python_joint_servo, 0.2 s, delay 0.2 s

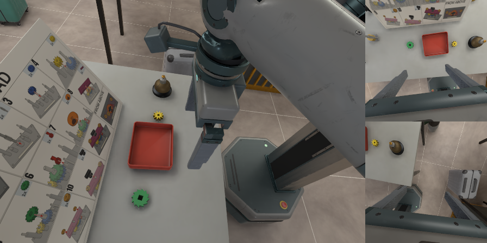R joints 109 52 -92 112 -74 98 -120, 538 -285 212, 0 0 -100, 0 -100 0, 128. L joints 109 36 -95 90 -75 96 -126, 643 220 217, 0 0 -100, 0 -100 0, 128. Torso joints 654. Base. Camera 722 425 553, -14 -56 -81, -99 2 16
right.servo_j([1.908, 0.916, -1.597, 1.947, -1.291, 1.717, -2.092])
right.gripper.move(0.128)
left.servo_j([1.896, 0.634, -1.653, 1.567, -1.312, 1.683, -2.205])
left.gripper.move(0.128)
torso.move(0.654)
base.move(0.000, 0.000, 0.000)

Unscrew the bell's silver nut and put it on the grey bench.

right.servo_j([1.908, 0.915, -1.598, 1.944, -1.291, 1.717, -2.094])
left.servo_j([1.895, 0.632, -1.653, 1.565, -1.312, 1.682, -2.206])
base.move(0.023, -0.066, 0.151)
